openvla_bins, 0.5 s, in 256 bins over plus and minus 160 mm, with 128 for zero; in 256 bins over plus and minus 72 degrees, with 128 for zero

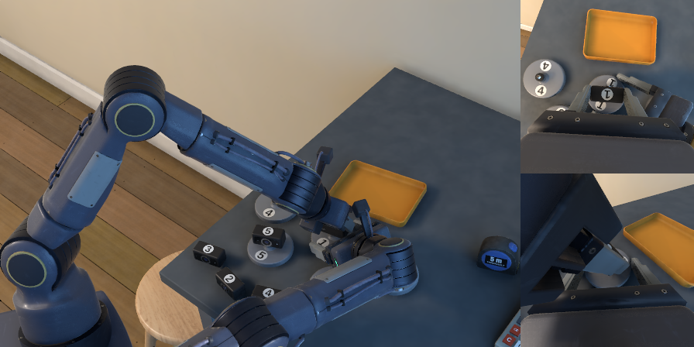R 148 122 1668, -35 -13 93, 87 -41 28, 89. L 138 88 1648, 35 29 89, 85 30 -43, 59. Camera 2162, -11 -70 -70

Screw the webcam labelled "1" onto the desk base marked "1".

128 128 128 128 128 128 168 128 128 129 133 162 163 109
